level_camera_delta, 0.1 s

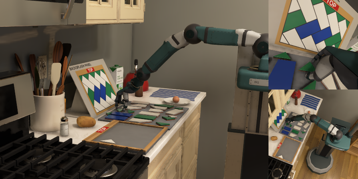R -61 512 1974, -15 98 -14, -68 1 74, 25, tips 15 19 124, 16 75 125, 6 43 74. Base. Camera 540, 1 20 98, 100 -3 0

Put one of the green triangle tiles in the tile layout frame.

R499505499500500501501t500500500i500501500m500500500 B500500500
